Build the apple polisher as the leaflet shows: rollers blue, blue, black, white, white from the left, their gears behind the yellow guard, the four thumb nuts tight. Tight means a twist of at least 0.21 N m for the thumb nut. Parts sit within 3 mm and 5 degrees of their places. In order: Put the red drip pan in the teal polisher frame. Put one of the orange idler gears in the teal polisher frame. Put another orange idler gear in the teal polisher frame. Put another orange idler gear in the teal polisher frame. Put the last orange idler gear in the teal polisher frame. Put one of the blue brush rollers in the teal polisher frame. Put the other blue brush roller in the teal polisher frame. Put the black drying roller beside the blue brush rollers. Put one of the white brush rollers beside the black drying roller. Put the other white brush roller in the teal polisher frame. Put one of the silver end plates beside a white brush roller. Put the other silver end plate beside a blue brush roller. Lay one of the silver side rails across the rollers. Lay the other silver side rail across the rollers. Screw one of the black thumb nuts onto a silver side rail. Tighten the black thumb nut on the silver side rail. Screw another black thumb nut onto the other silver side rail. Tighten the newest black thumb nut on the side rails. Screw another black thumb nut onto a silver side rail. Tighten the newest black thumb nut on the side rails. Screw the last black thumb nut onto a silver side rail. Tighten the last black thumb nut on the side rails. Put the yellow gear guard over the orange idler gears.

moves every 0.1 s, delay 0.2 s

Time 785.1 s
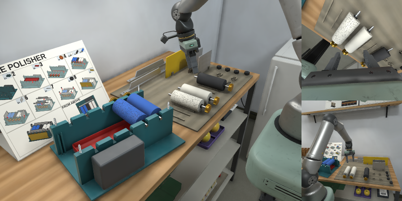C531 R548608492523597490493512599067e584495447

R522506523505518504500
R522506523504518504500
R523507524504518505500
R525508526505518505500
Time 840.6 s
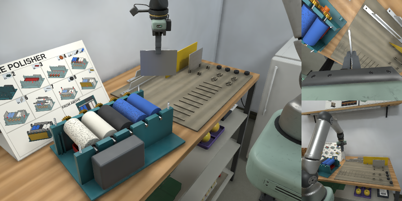C531 R505585476500600500503500600004e579492437

R468492457499515500500
R467491458500515500500
R468491458500515500500
R467492457500514501500
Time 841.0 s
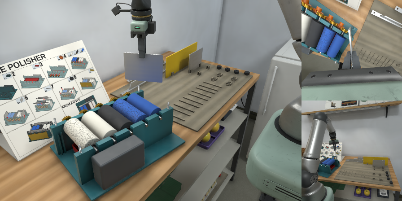C531 R491581457501600500526500597004e571492430

R467492457500514501500
R467492458500513500500
R468493458500513500500
R468494457500512500500
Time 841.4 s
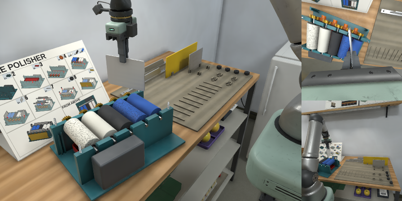C531 R477578438500600500546500589004e561495423

R468494457500511500500
R467495458500511501500
R467497457500510501500
R467499457500509500500
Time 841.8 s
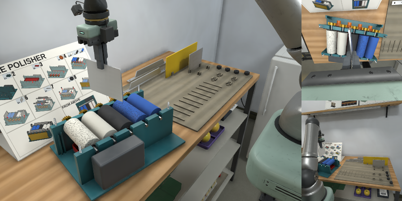C531 R463575420501600500562500579004e550501415

R467502458500508500500
R469507460500507501500
R473512464500506501500
R483518477500504500500
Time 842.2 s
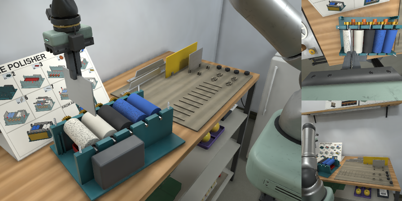C531 R448575401501600500572500570004e537513405

R493521490500502500500
R498513498
R500504500
hold
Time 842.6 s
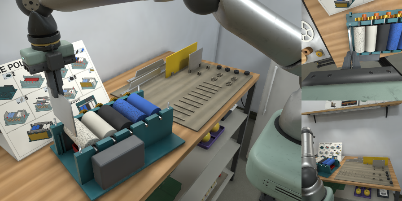C531 R442583392501600500575500566004e532520401

hold
hold
hold
R501506500499500499500
R501514501498501498500e497507507
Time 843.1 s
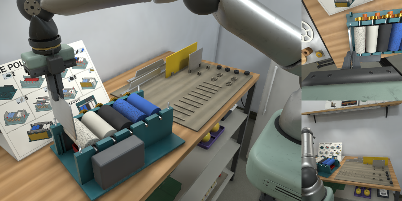C531 R442584392500600500575500566004e532520401

R500518501
R500517500
R501513499
R500510500
